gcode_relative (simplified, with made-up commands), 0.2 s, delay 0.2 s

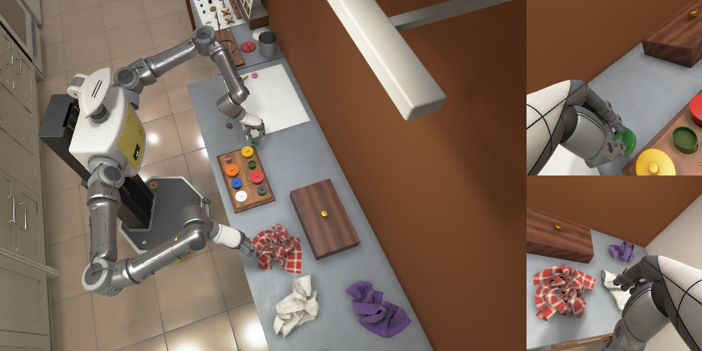R 577 -458 1116, 0 0 -100, 97 -26 0, 104, tips 9 -10 133, 25 112 135, 7 113 135, -11 113 131. L 633 83 964, -1 -18 -98, -100 -5 2, 5, tips 16 -37 134, 26 -59 135, 6 -58 135, -11 -47 60. Base. Camera 723 -833 2366, -3 46 -89, 100 1 -3

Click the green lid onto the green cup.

T1 G91 G1 X0.0 Y-0.4 Z-0.1
T2 G91 G1 X-5.9 Y-31.5 Z-9.3 A-0.7 B-0.2 C-2.1 S0.0
